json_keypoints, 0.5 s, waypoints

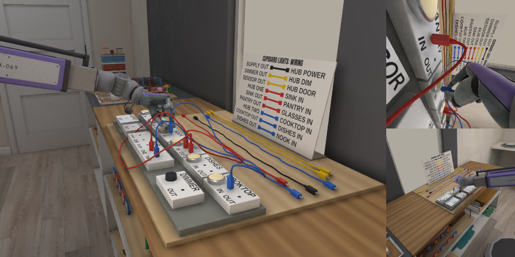R 670 -104 921, -9 -81 -59, 98 -17 8, 0, tips 14 40 122, 16 62 122, 7 32 71, -8 29 65, -17 31 57. Base. Camera 224 -963 1212, 51 81 -30, 84 -54 -1
{"arm": {"points": [681.0, -7.4, 991.1, 660.5, -102.3, 919.9, 680.1, -105.7, 921.5], "thumb": [14.3, 39.6, 122.0], "index": [16.1, 61.9, 122.2], "middle": [6.8, 32.5, 71.0], "ring": [-8.1, 29.2, 64.7], "little": [-17.1, 31.2, 57.1]}, "base": [0.0, 0.0, 0.000]}

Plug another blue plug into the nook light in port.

{"arm": {"points": [679.3, -54.8, 1026.3, 660.7, -108.6, 920.3, 680.4, -112.1, 920.4], "thumb": [16.9, 60.9, 112.3], "index": [18.7, 43.5, 116.3], "middle": [6.8, 32.4, 70.9], "ring": [-7.8, 28.7, 62.6], "little": [-16.2, 31.2, 57.2]}}
